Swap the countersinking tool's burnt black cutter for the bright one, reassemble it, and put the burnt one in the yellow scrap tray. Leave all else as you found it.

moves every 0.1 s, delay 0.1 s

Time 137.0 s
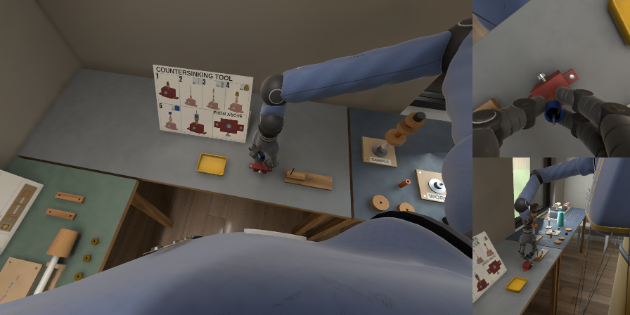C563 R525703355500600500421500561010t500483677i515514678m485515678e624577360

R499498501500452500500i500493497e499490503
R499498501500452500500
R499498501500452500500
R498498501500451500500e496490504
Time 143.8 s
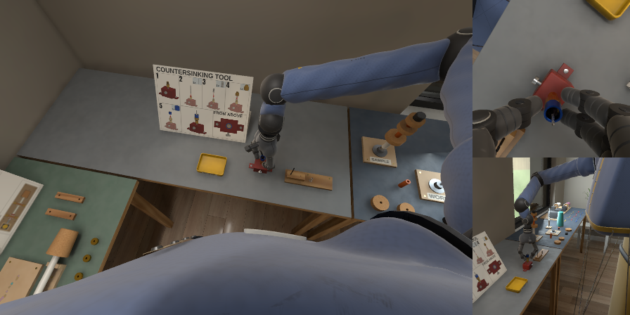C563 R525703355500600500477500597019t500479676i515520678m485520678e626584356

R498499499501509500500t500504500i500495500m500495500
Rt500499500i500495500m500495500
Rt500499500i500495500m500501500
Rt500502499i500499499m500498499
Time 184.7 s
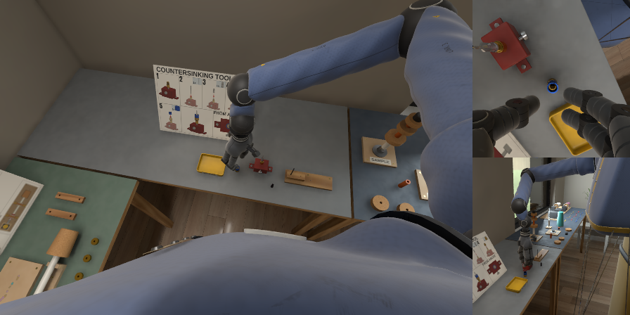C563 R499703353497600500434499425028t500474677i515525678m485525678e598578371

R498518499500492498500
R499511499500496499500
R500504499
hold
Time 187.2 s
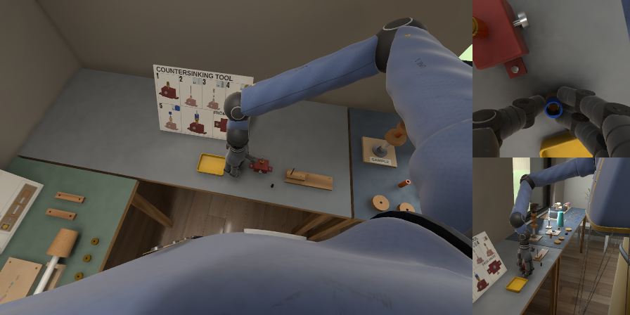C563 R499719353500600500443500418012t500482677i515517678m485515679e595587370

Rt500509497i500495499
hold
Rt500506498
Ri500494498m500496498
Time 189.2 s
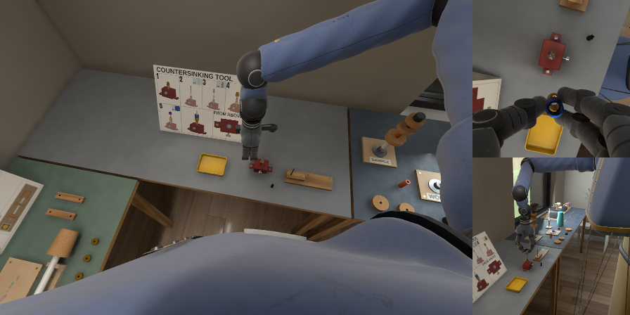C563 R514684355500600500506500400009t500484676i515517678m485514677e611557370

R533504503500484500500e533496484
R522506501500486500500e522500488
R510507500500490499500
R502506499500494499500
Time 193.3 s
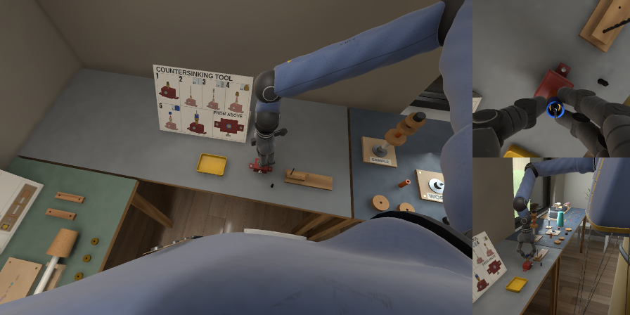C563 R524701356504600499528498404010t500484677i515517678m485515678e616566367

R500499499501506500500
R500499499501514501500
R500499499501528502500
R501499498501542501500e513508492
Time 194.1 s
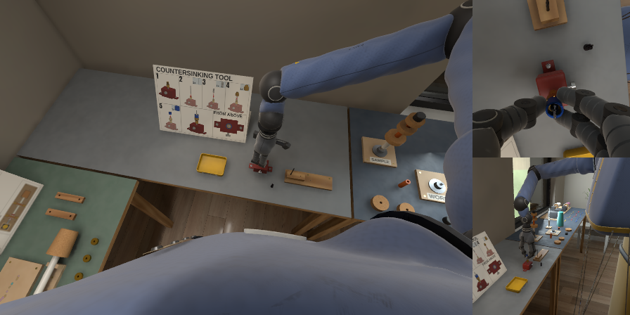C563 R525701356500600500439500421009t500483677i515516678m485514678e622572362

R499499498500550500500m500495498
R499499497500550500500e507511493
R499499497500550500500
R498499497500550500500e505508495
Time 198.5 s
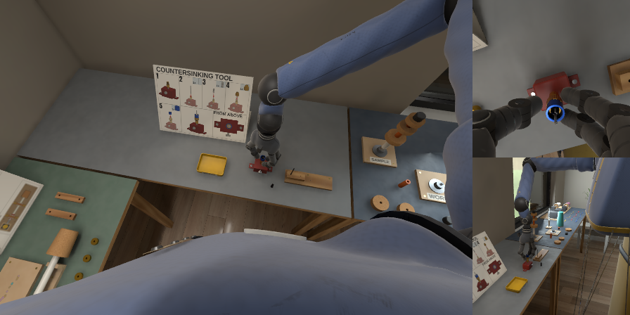C563 R524703355500600500593500463021t500477676i515521678m485521678e612556370

R499499498500450500500e493488504
R500499498500450500500
R499499498500449500500
R500499498500449500500e492488503
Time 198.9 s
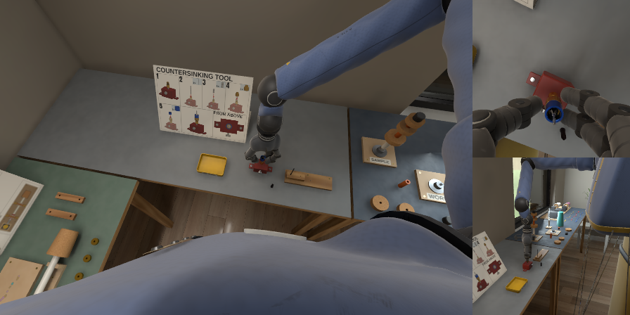C563 R524703355500600500593500536021t500477676i515521678m485521678e608551372

R500499498500450500500
R500499498500450500500
R501499498500450500500e492487504
R500499499500460500500t500504500i500496500m500496500e497493502
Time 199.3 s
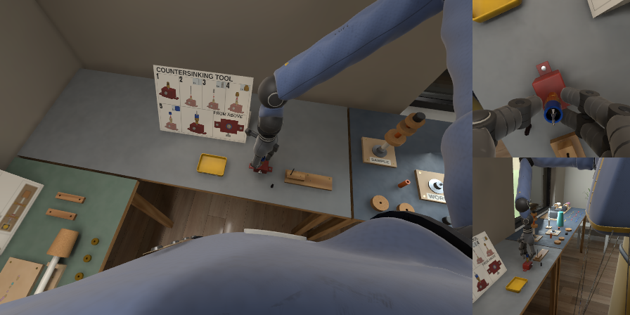C563 R524703355500600500544500590021t500477676i515521678m485521678e603545374

R499499499500475500500e510507497
R499499499500488500500t500505500i500496500m500496500e515513495
Rt500505500i500495500m500496500
Rt500499500m500496500
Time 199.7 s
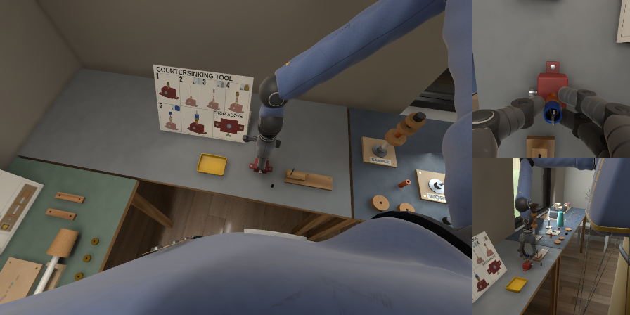C563 R524703355500600500521500598013t500481677i515517678m485517678e606548373

R499498499i500495500m500495500
Ri500495500m500501500
R499499498500504500500t500501500i500499500m500499500e508508496
R499499498500509500500t500506499i500498499m500496499e516519492
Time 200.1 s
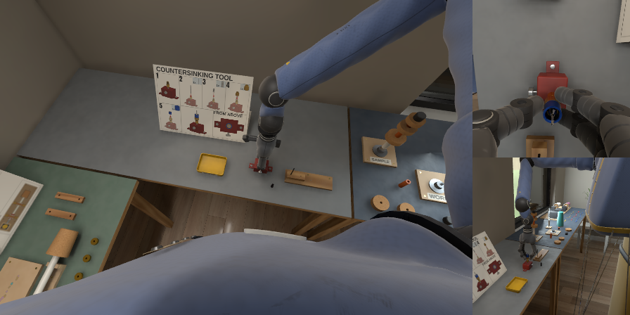C563 R524703355500600500523500597013t500479677i515513679m485516679e607549372

R499499498500522500500t500508498i500496498m500493498
R499499499500537500500t500508497i500495497m500492497
R498499500500546500500i500494497
R498499500500549500500t500508497m500492497
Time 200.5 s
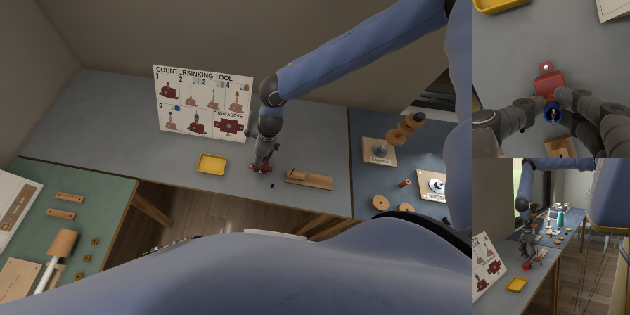C563 R524703355500600500565500576009t500482676i515513677m485515678e612556370

R498499500500550500500t500508497i500494498m500491497
R498499500501551500500e509511495
R498499500501551499500
R498499500500550499500
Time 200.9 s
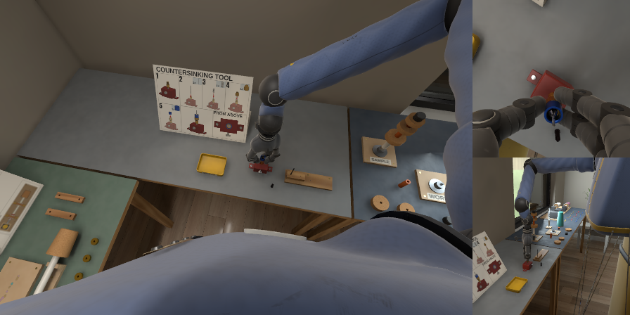C563 R524703355500600500599500511009t500482676i515513678m485515678e615561368

R498499500500550500500
R499499500501551500500e511510494
R499499500501551500500
R499499500500551500500
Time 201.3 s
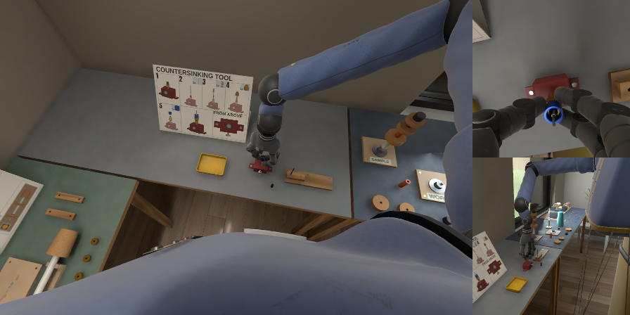C563 R524703356500600500580500441009t500483676i515513678m485515678e618566366

R499499500500551500500e509512493
R499499500501550500500
R499499499501549500500e508509494
R499499499500548500500
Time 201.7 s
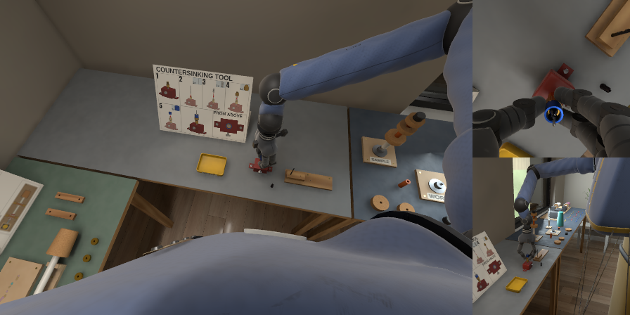C563 R525703356500600500519500402009t500483676i515513678m485515678e621570363

R499499499500547500500
R499499499501546500500e507507495
R499499499501546500500e503499499
R499499499500547500500
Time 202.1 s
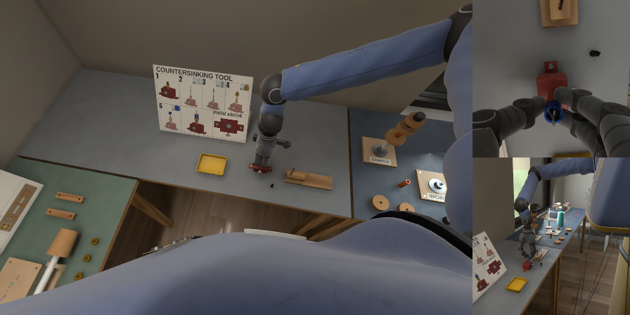C563 R525703356500600500453500412009t500482676i515513678m485515678e622573362

R499499499500547500500e504505496
R499499499500548500500
R499499499500549500500
R499499499501549500500e506509494
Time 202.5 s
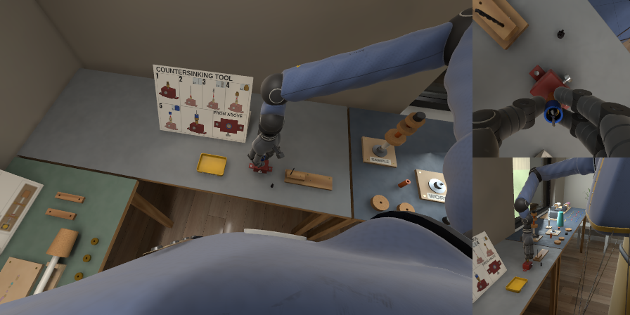C563 R525703356500600500407500464009t500482676i515513678m485515678e624576360

R499499498501548500500
R498499498500548500500
R499499499500548500500e504508495
R498499499500548500500
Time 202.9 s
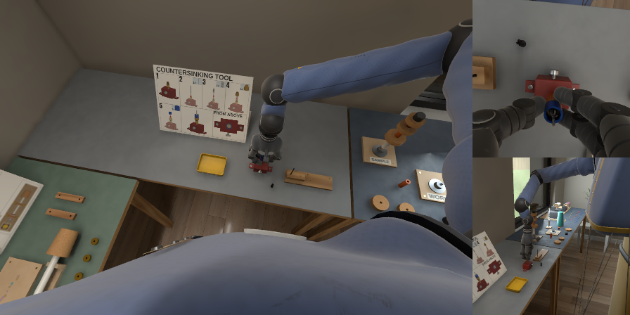C563 R525703355500600500406500534009t500482676i515512678m485515678e625580358

R498499498500549500500
R499499498500549500500e503507495
R498499498500548499500
R498499498500548499500i500496499m500493497
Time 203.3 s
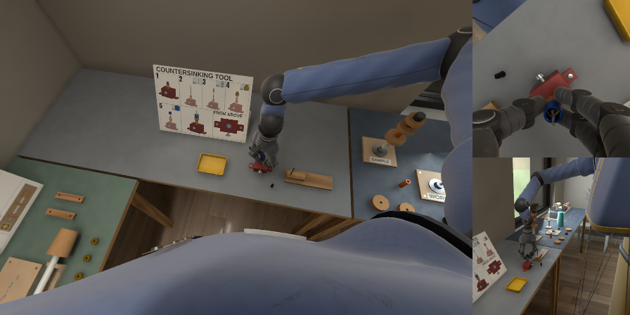C563 R525703355500600500452500587009t500482676i515512678m485515678e626583357

R498499498500538500500t500504499i500498500m500497499
R499499498501523500500t500499500i500501500m500501500
R499499498501510500500t500498500i500502500m500501500
R499499499500503500500t500497500i500503500m500502500
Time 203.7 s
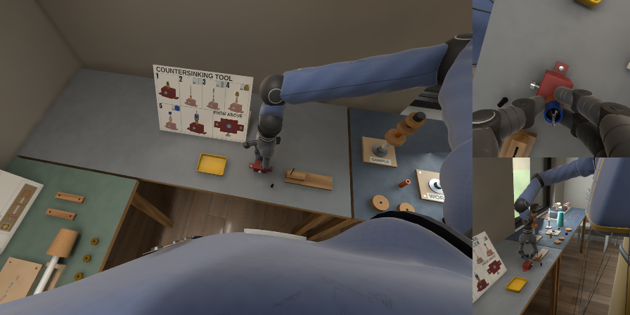C563 R524703355500600500488500599012t500481677i515514678m485517679e626586356

Rt500496500i500504500m500503500
R499499499500500500500i500507500m500505499
Ri500508500
R499499499i500504500m500502500
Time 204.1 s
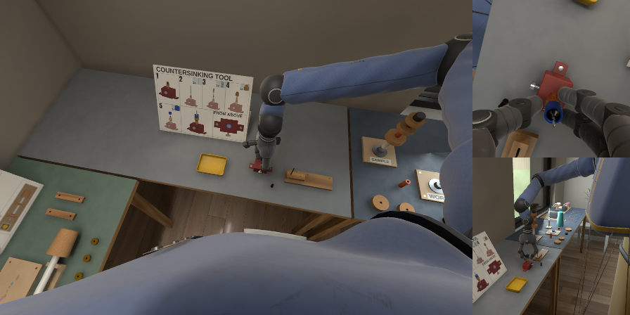C563 R525703355500600500489500599021t500477677i515520678m485521678e626586356

R499499499500495500500e501497500
R500499499500489500500e501494501
R500499499500475500500
R500499499500461500500
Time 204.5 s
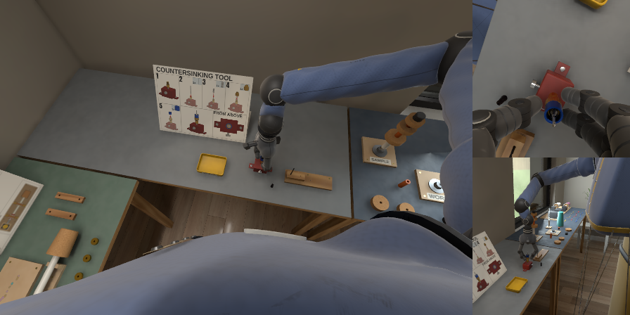C563 R525704355500600500470500596022t500477677i515522678m485522678e626584357

R500498500500454500500
R500498500500453500500e500490503
R500499500500452500500
R499499500500452500500
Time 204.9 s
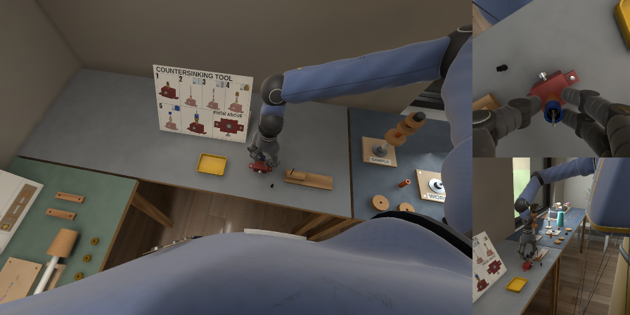C563 R525704355500600500416500555022t500477677i515522678m485522678e626581358

R500498500500452500500
R500498500500452500500e499490503
R499499500500452500500
R498499501500452500500
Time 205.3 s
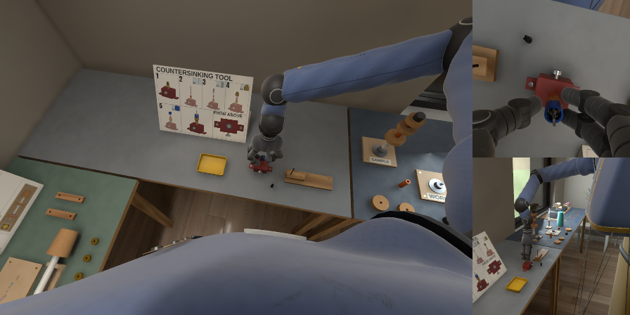C563 R525704355500600500401500487022t500477677i515522678m485522678e624577360

R499499500500452500500e497490504
R499498500500452500500
R499498500500452500500
R499499499500452500500
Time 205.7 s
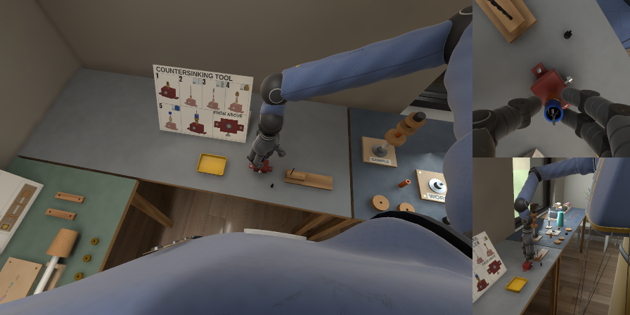C563 R525703356500600500434500425022t500477677i515522678m485522678e623573362

R498499499501451500500e496490504
R497498500501450500500
R497498500500450500500
R498499499500450500500e496489504
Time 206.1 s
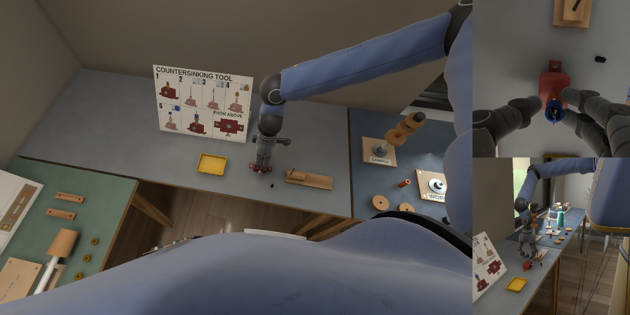C563 R524704356500600500501500400022t500477677i515522678m485522678e620570364

R499499499500450500500
R498498499500450500500
R498499498500450500500
R498498498500449500500e495487505
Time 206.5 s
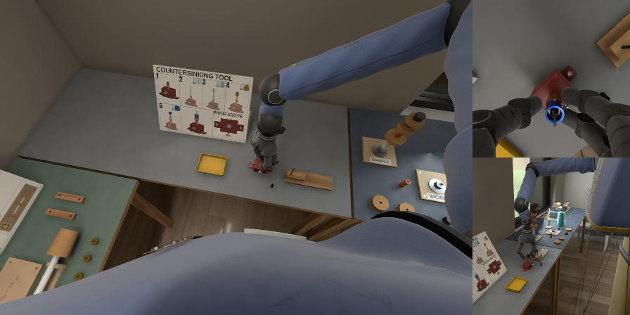C563 R524704356500600500568500427022t500477677i515522678m485522678e618565366

R499499498500450499500
R498499498500450500500
R499499498500450500500
R499498497500450500500e495488504
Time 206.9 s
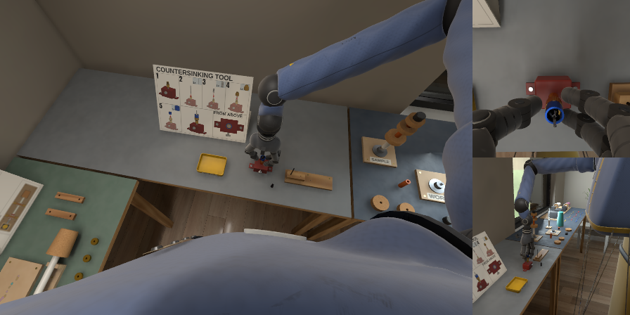C563 R524704355500600500600500493022t500477677i515522678m485522678e614560368

R500498497500450500500
R499498499500450500500
R500499498500450500500e495488503
R500499498500450500500
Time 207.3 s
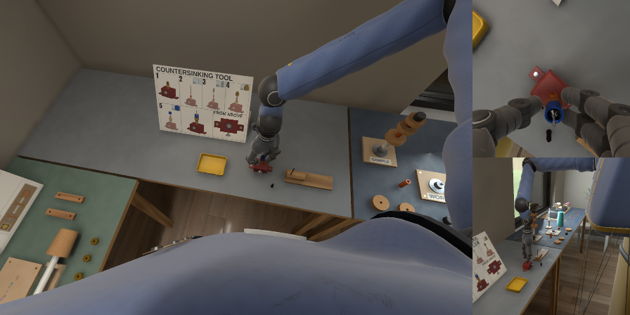C563 R524704355500600500579500562022t500477677i515522678m485522678e611555370

R500499498500449500500
R500499498500457500500t500505500i500495500m500494500e495489503
R500498499500472500500
R500498499500486500500t500505500i500495500m500494500
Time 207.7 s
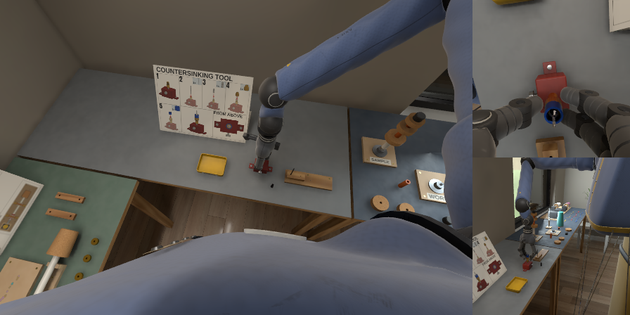C563 R524703355500600500530500596016t500480677i515519678m485518679e608550372

R499499499500494500500t500500499i500495500m500494500
R499499499i500495500m500498499
Ri500495500m500499499
Ri500499500m500497499
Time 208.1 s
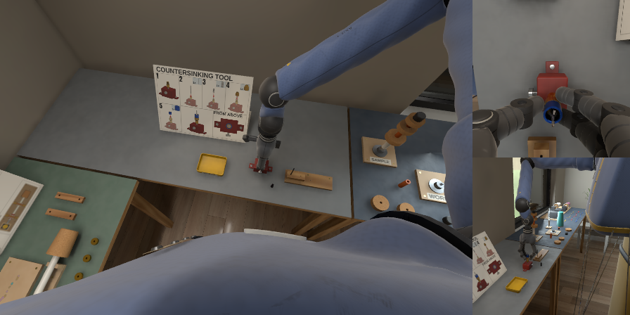C563 R524704355500600500524500597012t500480676i515514678m485515678e607550372

Rt500504499i500498498m500494498
Rt500507498i500496498m500492498
R499499497t500506498m500494498
Rm500493497
Rt500506498i500495498m500492497
Ri500494498m500491497
Rt500507498i500493498
R499498498500501500500i500493497
R499498498500506500500t500507497m500490496
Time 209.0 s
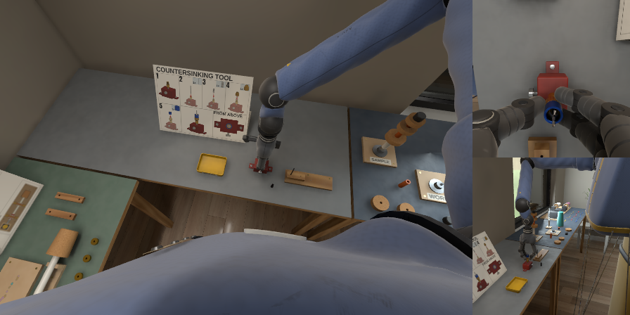C563 R524704354500600500525500597010t500482676i515513678m485515679e607550372

R499499498500513500500
R499499498500527500500
R498498498500541500500
R498498499500549500500e509512495
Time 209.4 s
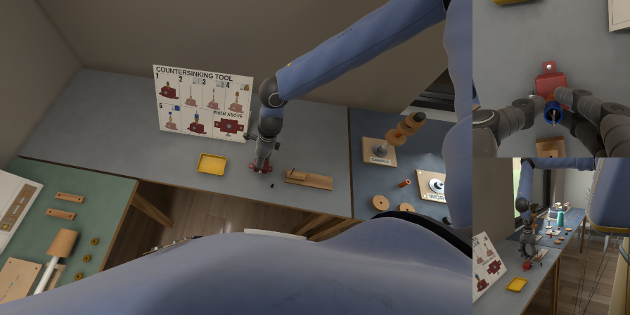C563 R524704354500600501551500586009t500482676i515513677m485515678e610553371

R498499499500551500500
R498499499500551500500
R498498499500551500500e511512494
R498498499500552500500
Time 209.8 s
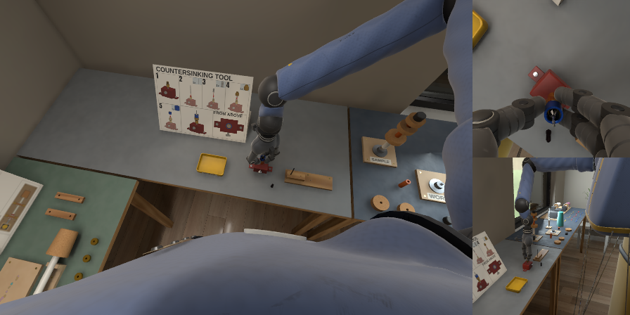C563 R524703355500600500596500529009t500482675i515513677m485515678e613558369

R498499499500552500500e510512494
R498499499500551500500
R498499499500551500500e509512494
R499498499501551500500
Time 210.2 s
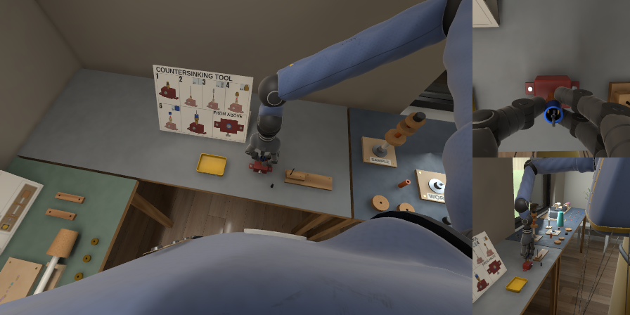C563 R524704355500600500590500456009t500482675i515513677m485514678e616563367

R499498499501551500500
R499499499500551500500e509512493
R499499500500551500500
R499498500500551500500e508509494
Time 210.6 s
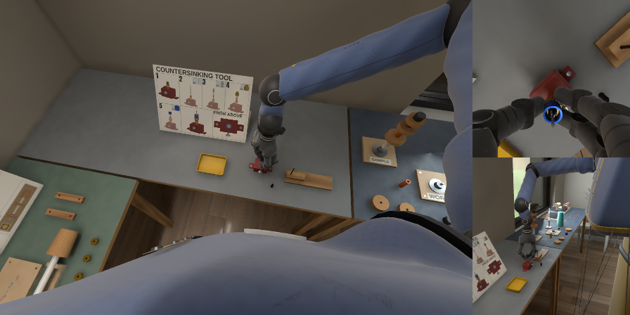C563 R524704356500600500537500407009t500482676i515513677m485514678e619568365

R499498499501552500500
R499499499501551500500
R499499499500551500500e509510493
R500498499500550500500i500495498m500492497
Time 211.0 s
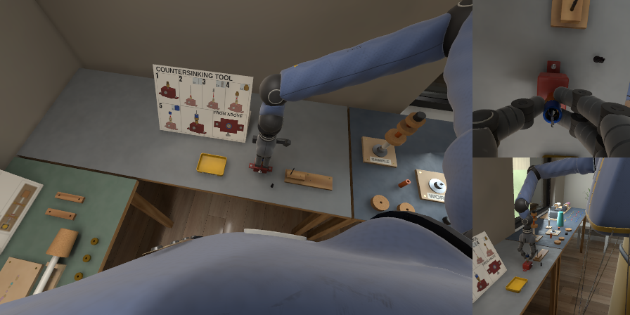C563 R525704356500600500464500407009t500481676i515512677m485514678e622572362

R500498499500549500500e507507494
R500499499500548500500
R500499498500548500500
R500498498501549500500e506510493
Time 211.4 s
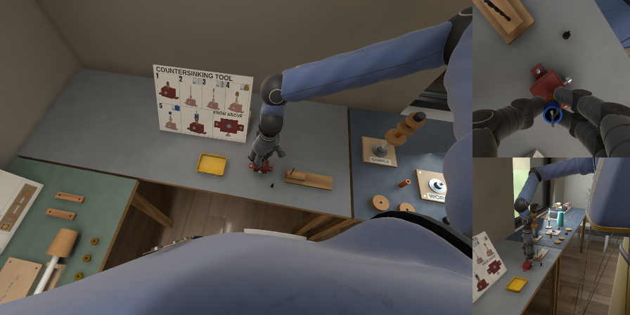C563 R525704355500600500411500454009t500481676i515512677m485514678e624577360

R499499498501549499500
R499499498500548500500e504508495
R499499498500548500500
R499499497500548500500
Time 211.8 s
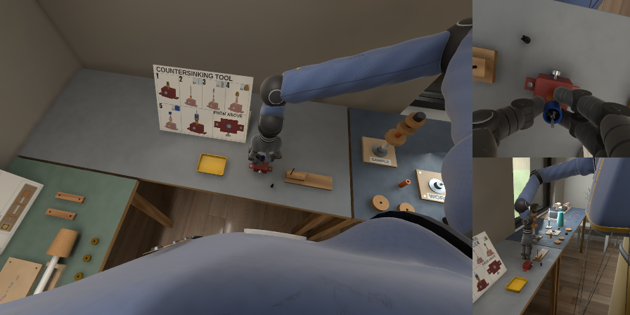C563 R525704355500600500403500524009t500481676i515512677m485514678e625580358

R499499497500548500500e504507495
R499499497500548500500
R498499497500548500500
R498499497500548500500e504508495
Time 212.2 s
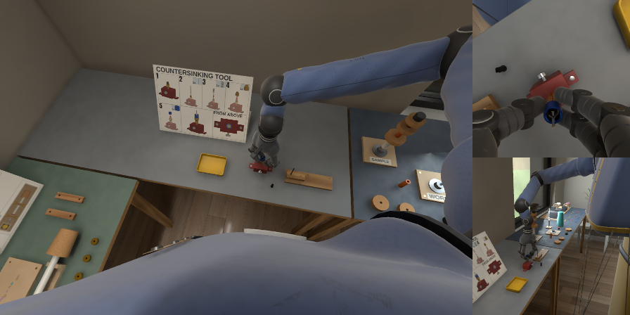C563 R525704355500600500442500581009t500482675i515512677m485514678e626584356

R498499497500540500500t500504499i500497499m500495499
R498499498500526500500t500499500i500499500m500499500
R499499498500513500500t500498500i500501500m500501500
Rt500497500i500503500m500502500
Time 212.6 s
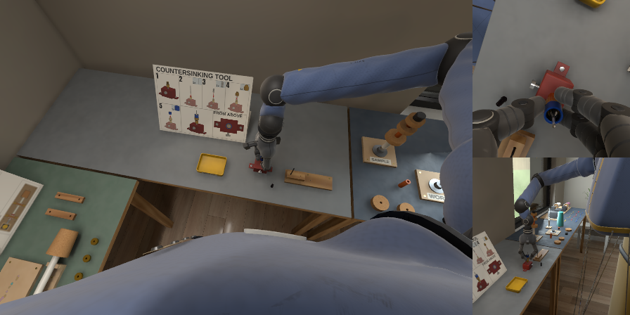C563 R525704355500600500488500599011t500481676i515513677m485516679e626586356

R499499498t500497500i500504500m500503499
R499499498t500499500
Rt500501500
R499499499500497500500
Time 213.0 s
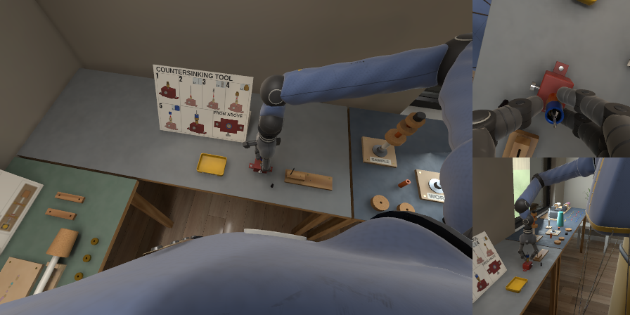C563 R525704354500600500490500599017t500478676i515517678m485519678e627586356

R499499499500492500500
R500499500500480500500
R500498500500465499500e500492503
R500498499500455499500i500502500m500501500
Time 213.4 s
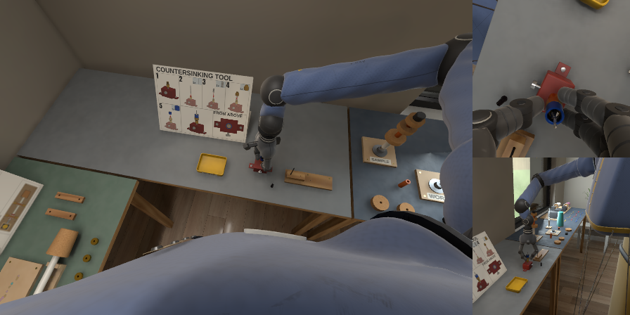C563 R525704355500600500469500595016t500480676i515517678m485519678e626584356

R500498500500452500500t500499500i500503500m500502500
R500499500500452500500i500503500e502491502
R500499500500452500500t500498501m500502500
R499499500500452500500i500502500
